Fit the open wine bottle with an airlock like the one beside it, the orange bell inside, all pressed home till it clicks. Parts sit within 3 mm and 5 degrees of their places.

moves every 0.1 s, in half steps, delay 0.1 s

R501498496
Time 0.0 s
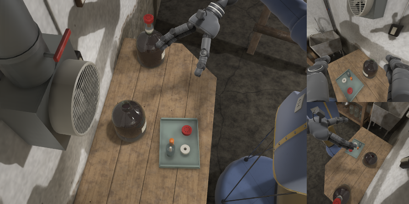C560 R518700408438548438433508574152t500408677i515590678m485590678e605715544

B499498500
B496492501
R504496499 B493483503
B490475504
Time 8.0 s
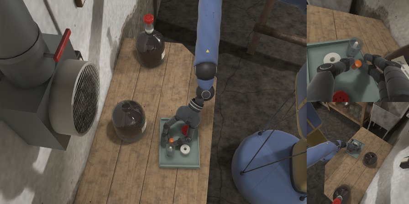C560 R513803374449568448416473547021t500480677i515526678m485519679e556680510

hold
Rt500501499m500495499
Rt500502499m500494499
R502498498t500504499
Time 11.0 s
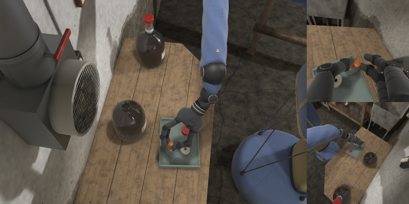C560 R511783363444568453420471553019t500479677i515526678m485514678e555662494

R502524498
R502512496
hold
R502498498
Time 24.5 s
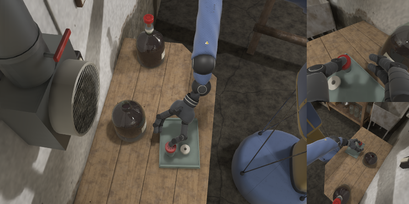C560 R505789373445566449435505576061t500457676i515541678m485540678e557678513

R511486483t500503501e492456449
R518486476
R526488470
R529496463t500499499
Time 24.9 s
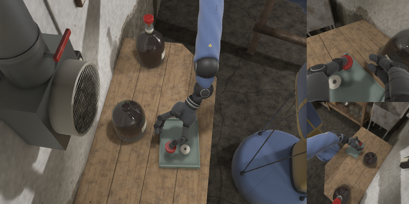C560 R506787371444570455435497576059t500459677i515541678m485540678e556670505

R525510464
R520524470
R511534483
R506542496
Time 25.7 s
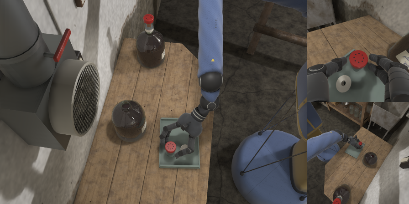C560 R512799364444570455435496575060t500458676i515541678m485540678e551678495

R502508498
hold
hold
Rt500504500i500496500m500496500
Rt500505500i500495500m500495500
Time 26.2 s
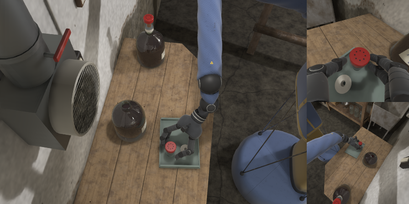C560 R512801364444570455435496576060t500458676i515541678m485540678e551681495

Ri500495500
Rt500505500i500495500m500495500
Rt500505500i500495500m500495500
Rt500505500i500495500
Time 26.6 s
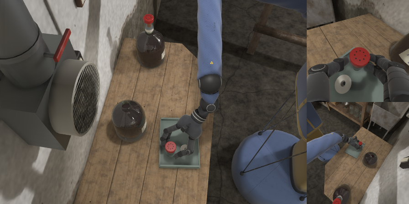C560 R512801364444570455435496576050t500463676i515536678m485535678e551681495

Rt500505500i500495500m500496500
Rt500505500i500495500m500496500
Rt500505500i500495500m500496500
Rt500505500i500495500m500496500
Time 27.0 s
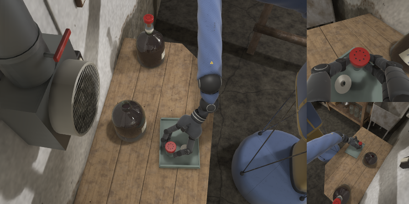C560 R512801364444570455435496576038t500469676i515530678m485530678e551681495

Rt500499500i500500499m500496500
Rt500507498i500494498m500495499
Rt500522492i500482494m500485495
Rt500536484i500472490m500475490
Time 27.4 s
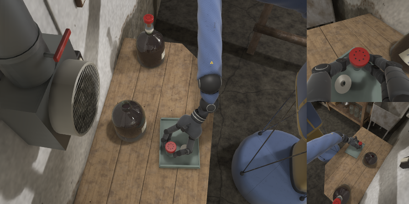C560 R512801364444570455435496576035t500470677i515528678m485528678e551681495

Rt500538481i500470488m500471488
R502490498t500537482i500469488
R502480498e504480502
R502468498t500535483m500471489e506472501
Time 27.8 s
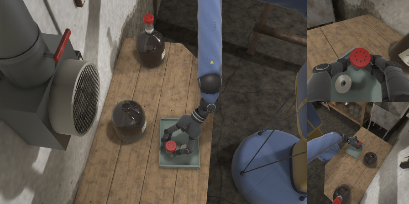C560 R512801364444570455435496576031t500474675i515528678m485527677e551680495

R502460498
R510458497
R520466496
R530478495
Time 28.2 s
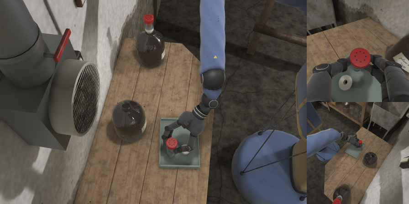C560 R513793364444570455435496575031t500474675i515528678m485527677e552673495

R536490497
R534496497
R524498496
R512498497
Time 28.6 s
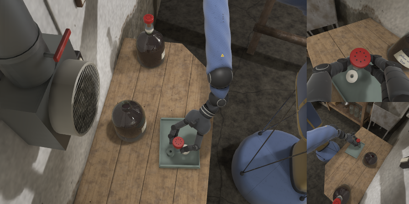C560 R520790363444570455435496576031t500474675i515528678m485527677e553670495

hold
hold
R502498498
hold
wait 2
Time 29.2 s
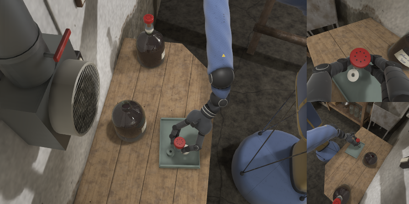C560 R521790363444570455435496576031t500474675i515528678m485527677e553670494

R510500501502500500500
R520500504504500498500
R531502505506500497500
R533504505508500497500
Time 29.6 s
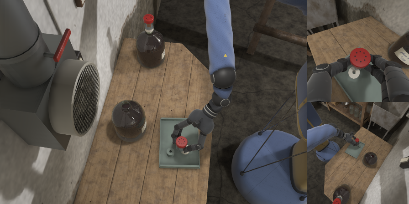C560 R523791364444571456434495575031t500474675i515528678m485527677e553669493

R526510504506500497500
R516516503504500498500
R506520501
R502516498e496512496
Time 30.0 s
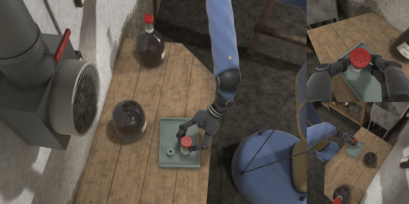C560 R528794366446573459434493575031t500474675i515528678m485527677e552669491

R502508496m500470488
hold
R502498498
hold
R502500500
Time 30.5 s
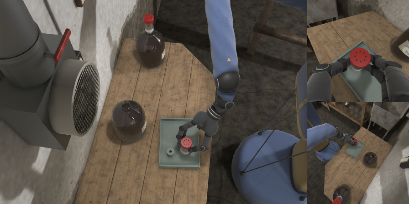C560 R528796365446574459434493575031t500474675i515528678m485527677e552670490

R502506498
R502514498
R502516498
R502516498
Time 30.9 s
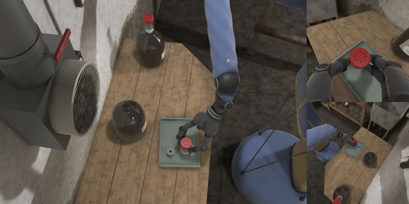C560 R528798366446574459434494575031t500474675i515528678m485527677e551671490

R502516498
R502516498
R502518498
R502522498t500535483m500471489
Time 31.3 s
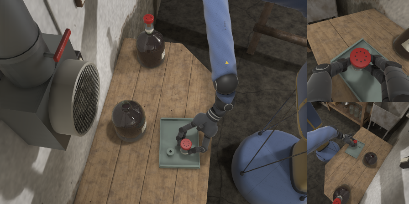C560 R528800366446573459434493575031t500474675i515528678m485527677e551674490

R502524498
R502524498
hold
hold
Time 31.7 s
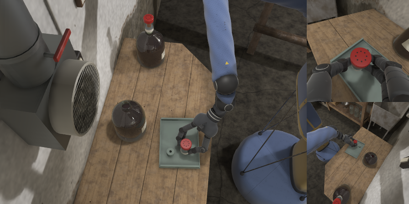C560 R528801366445573459435493575031t500475675i515528678m485528677e550675490

R502510498
R502494498
R502482498
R502466498e508470505
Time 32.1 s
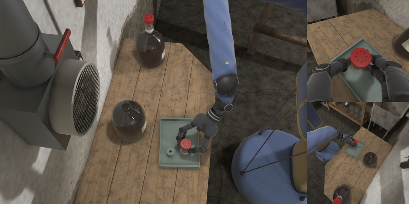C560 R528800366446574459434493575031t500474675i515528678m485528678e551674489

R498452502500502500500
R490446505500506500500
R475442510500510500500
R459434516500514500500
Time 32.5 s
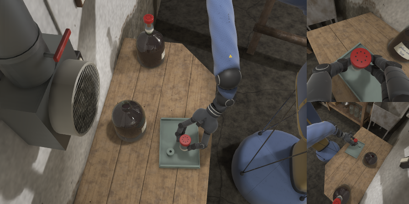C560 R526790367445573460437494577031t500474675i515528678m485528678e553666490

R449428518500518500500e522442502
R450426520502518500500e524438498
R450424520502518500500
R448424521500520502500
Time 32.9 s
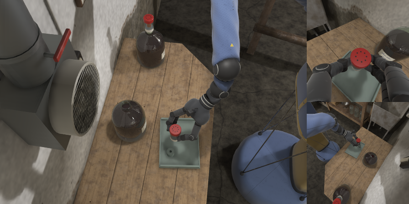C560 R517777371441574467445494583031t500474675i515528678m485528678e558653491

R448426521500520502500
R448426521500520500500
R450426520500518500500e522456496
R451428518502518502500
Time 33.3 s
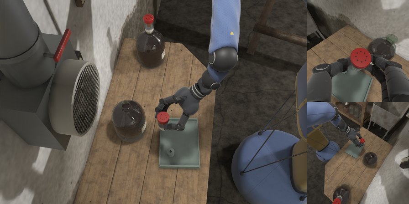C560 R503758377437574477460495591031t500475675i515528678m485528678e563643491

R457434516502516502500
R465446513500514500500
R473460510500510500500
R483472508500506502500
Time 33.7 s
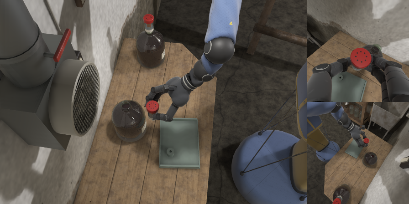C560 R494746381435574483469494595031t500475675i515528678m485528678e567635490

R494486501500504502500
hold
R502498496
R502498498
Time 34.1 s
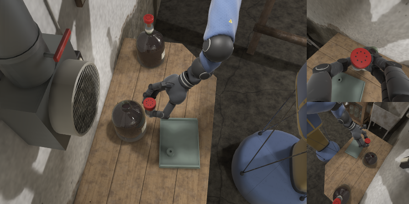C560 R492743382434573486472494596031t500475675i515528678m485528678e568633490

hold
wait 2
R490498503502500500500
R475498510
R458498520
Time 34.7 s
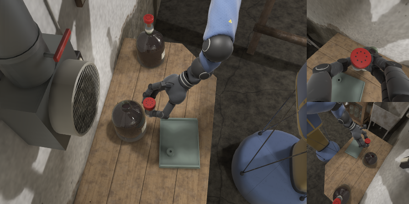C560 R491743383434573486472493596031t500475675i515528678m485528678e568633490

R446498527
R440498529e496518522
R440498529
R442496529502500500500
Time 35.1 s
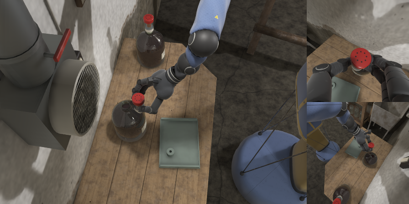C560 R481743388434574486473493596031t500475675i515528678m485528678e567637494

R444500527
R459506518
R477514510
R492516503
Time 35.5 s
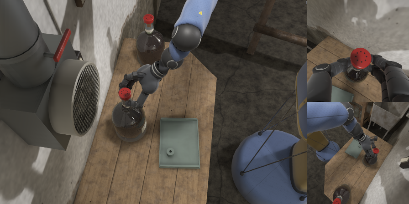C560 R467744395434574487473493596031t500475675i515528678m485528678e566640497

R500516498
R502508498500500502500
hold
hold
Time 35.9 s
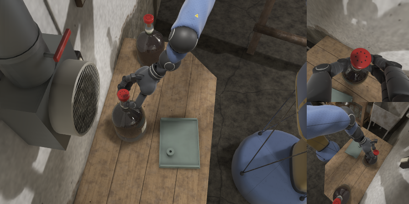C560 R466748395434574487472493596031t500475675i515528678m485528678e564643497

hold
R502508496
R502516496
R502518498
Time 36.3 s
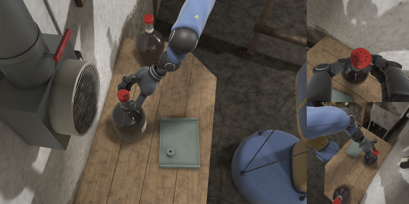C560 R466749395434574487473493596031t500475675i515528678m485528678e564643497

R504516498
R504516498
R502520498
R502524498
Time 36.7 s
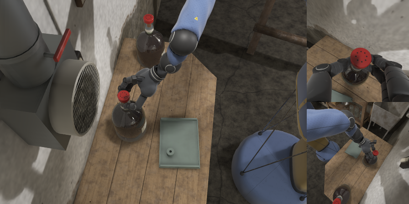C560 R466751395433573487473492596031t500475675i515529678m485528678e563645497

R502526498
hold
hold
hold
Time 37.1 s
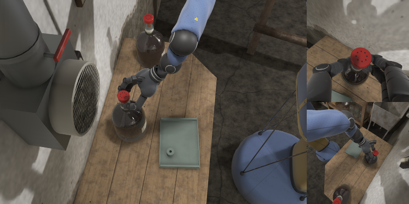C560 R466751395433573487473492596031t500475674i515529678m485528678e563645497

R502512498
R502500498
R504498496
R504496496
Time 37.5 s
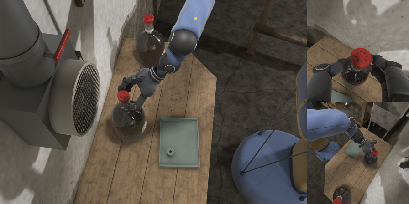C560 R466751396433573487473492596031t500475674i515529678m485528678e563645497

hold
R504496498
hold
hold
R504494496
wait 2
Rt500518493i500483495m500484495
R502496498t500501500i500499500m500499500
Rt500499500i500501500m500501500
R504496498t500498500i500502500m500502500
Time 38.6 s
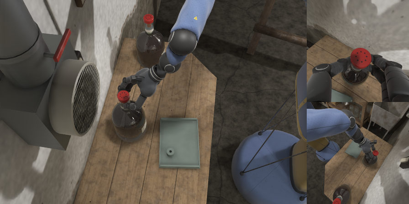C560 R466751396434574487473492596032t500474675i515529678m485528678e564645497

R508490497t500497500i500503500m500503500
R514482499t500492500i500507499m500507499e508486501
R526466502t500482501i500516499m500516500e515476507
R539450505t500481501i500519498m500516500
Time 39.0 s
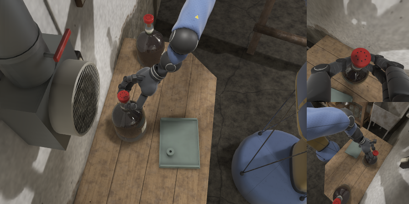C560 R467749396434574487473493596042t500470675i515535679m485533678e565643498

R545440506i500516498
R547438506i500505500
R543444506i500498501
R535452505
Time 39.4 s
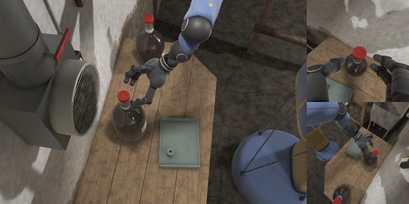C560 R475739397433573486472493596076t500452676i515553677m485547678e571634502

R526464502i500497500
R518476498
R510488497i500499500
hold
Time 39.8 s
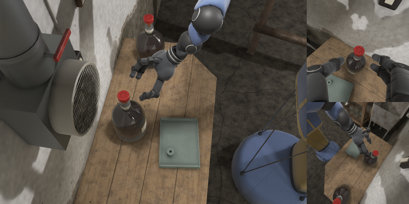C560 R482729399433573487472493596075t500451676i515549678m485548678e575629504

hold
hold
R502498498
hold
